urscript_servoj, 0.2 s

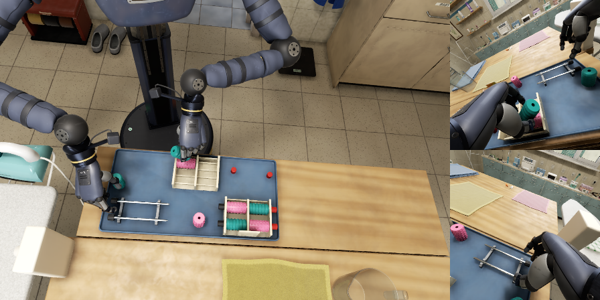R joints 47 56 -69 110 28 -57 91, 553 -220 110, 12 32 -94, 94 -34 0, 32, tips 15 14 124, 15 79 125, 6 44 74, -10 40 66, -21 39 60. L joints 47 28 -79 115 13 -75 81, 467 -11 102, 6 -20 -98, -99 13 -8, 18, tips 15 -23 124, 15 -67 126, 7 -43 66, -10 -41 58, -21 -40 53. Torso joints 827. Camera 856 -84 937, -39 22 -89, 31 95 10
servoj([0.8128, 0.9785, -1.2005, 1.9199, 0.4851, -0.9956, 1.5825]) # right
rq_move(170) # right
set_thumb([0.015, 0.014, 0.124]) # right
set_index([0.015, 0.079, 0.125]) # right
set_middle([0.006, 0.044, 0.074]) # right
set_ring([-0.010, 0.040, 0.066]) # right
set_little([-0.021, 0.039, 0.060]) # right
servoj([0.8248, 0.4807, -1.3864, 2.0022, 0.2318, -1.3118, 1.4072]) # left
rq_move(208) # left
set_thumb([0.015, -0.023, 0.124]) # left
set_index([0.015, -0.067, 0.126]) # left
set_middle([0.007, -0.043, 0.066]) # left
set_ring([-0.010, -0.041, 0.058]) # left
set_little([-0.021, -0.040, 0.053]) # left
set_torso([0.827])

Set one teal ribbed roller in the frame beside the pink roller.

servoj([0.8130, 0.9793, -1.2004, 1.9207, 0.4855, -0.9958, 1.5824]) # right
rq_move(169) # right
servoj([0.9212, 0.5138, -1.4335, 1.9738, 0.3352, -1.3565, 1.1998]) # left
rq_move(248) # left
set_thumb([0.017, -0.041, 0.120]) # left
set_index([0.017, -0.051, 0.121]) # left
set_middle([0.007, -0.044, 0.064]) # left
set_ring([-0.010, -0.042, 0.057]) # left
set_little([-0.021, -0.041, 0.052]) # left
